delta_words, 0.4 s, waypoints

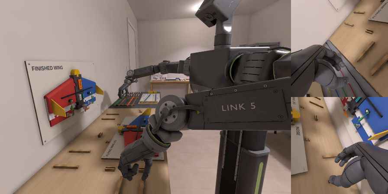R -185 263 1141, 1 100 -1, -79 0 -62, 30, tips 13 18 105, 20 60 106, 5 60 105, -8 33 55, -18 32 50. L -29 274 305, 0 100 0, 97 0 -26, 22, tips 13 -22 104, 20 -56 105, 6 -56 105, -8 -34 55, -18 -33 50. Base. Camera 426, -1 23 97, 100 3 0

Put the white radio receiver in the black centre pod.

done
